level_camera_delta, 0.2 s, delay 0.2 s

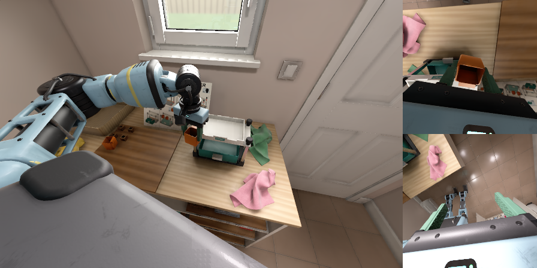R 381 125 27, 0 100 1, 89 1 -46, 110. L -35 362 369, 0 100 0, -88 0 48, 53. Base. Head 27 44. Camera 583, 0 70 72, 100 0 0

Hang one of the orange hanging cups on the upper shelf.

R500500500 L599480491500481499491 B500500500
